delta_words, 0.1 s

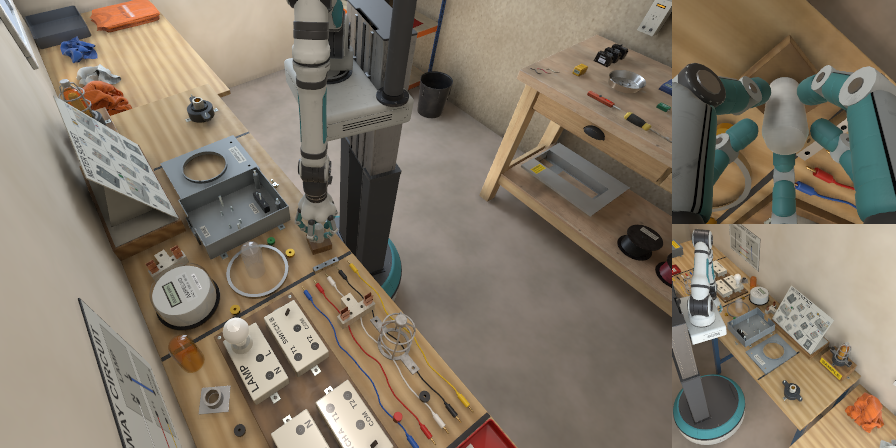R -50 933 721, 0 100 0, 30 0 -95, 42, tips 0 -29 146, 27 -9 146, 17 23 146, -17 23 146, -28 -9 147. Base. Camera 1889, 0 78 62, 100 0 0

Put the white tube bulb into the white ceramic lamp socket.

R right 0 close 7t500504500i496501500m498497500r503496500l505501500 B500500500
